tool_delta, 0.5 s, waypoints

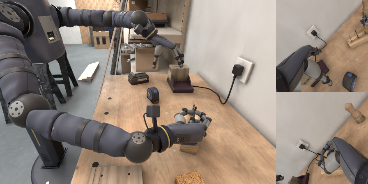R 179 281 372, 45 -1 89, 89 6 -45, 0, tips 17 38 106, 19 52 109, 7 45 63, -10 43 56, -22 42 51. L 127 218 624, 14 99 -3, -96 14 24, 96, tips 15 12 123, 21 -106 124, 4 -106 125, -13 -107 122, -28 -104 102. Camera 1269, 0 49 87, 100 1 0

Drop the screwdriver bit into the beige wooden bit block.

R498500500t499500500i500499500m500500500r500500500l500500500 L500500500t500500500
